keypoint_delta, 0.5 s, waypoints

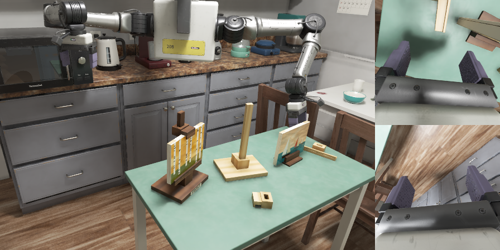R -385 259 1041, 0 100 0, -99 0 11, 94. L 532 541 1196, 17 96 -20, -67 -4 -74, 89. Base. Camera 654, 2 43 90, 100 -4 0

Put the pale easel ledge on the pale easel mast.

R500500500 L541554483499507514493499519 B500500500
